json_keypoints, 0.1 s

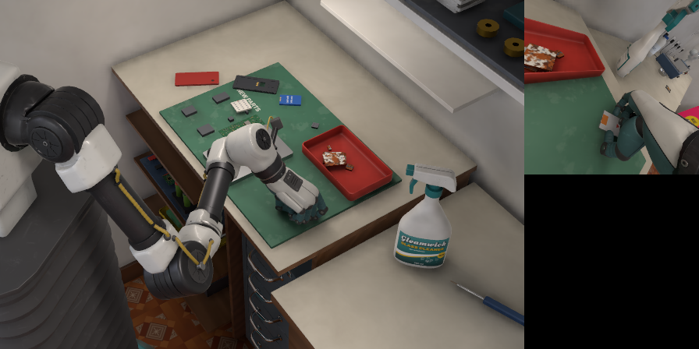R 316 -486 894, 0 0 -100, -1 -100 0, 18, tips 17 24 106, 17 70 107, 7 43 71, -10 41 63, -21 39 57. Base. Camera -716 -800 2172, 64 25 -73, 35 -94 -1
{"arm": {"points": [315.2, -485.9, 1014.3, 315.7, -466.6, 894.4, 315.4, -504.5, 894.3], "thumb": [16.8, 23.5, 106.2], "index": [16.9, 69.6, 107.5], "middle": [6.6, 43.2, 71.2], "ring": [-9.8, 40.5, 63.4], "little": [-21.2, 38.9, 57.1]}, "base": [0.0, 0.0, 0.000]}

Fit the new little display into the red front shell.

{"arm": {"points": [315.7, -485.8, 1020.9, 316.1, -474.0, 900.9, 315.9, -496.9, 900.9], "thumb": [16.8, 26.9, 105.1], "index": [17.9, 64.6, 106.5], "middle": [6.6, 43.2, 68.2], "ring": [-9.8, 40.5, 60.4], "little": [-21.3, 39.2, 55.0]}, "base": [-0.1, -0.1, 0.000]}
